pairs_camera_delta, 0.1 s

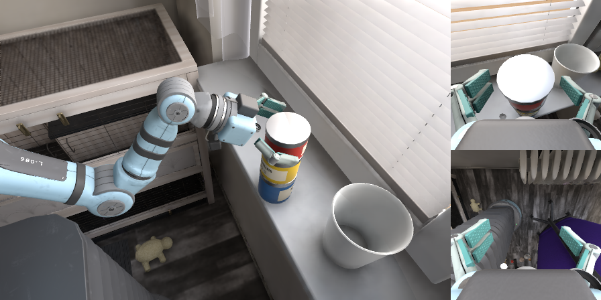R 47 401 255, 3 62 78, 37 72 -59, 120. L 123 -29 552, 88 22 42, 10 78 -62, 120. Camera 1577, -3 -62 -78

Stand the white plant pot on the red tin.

R: position x=-1 y=+0 z=+0 grip=+1 | L: position x=-23 y=+2 z=-1 rotation rx=-0.1 ry=+0.0 rz=+0.1
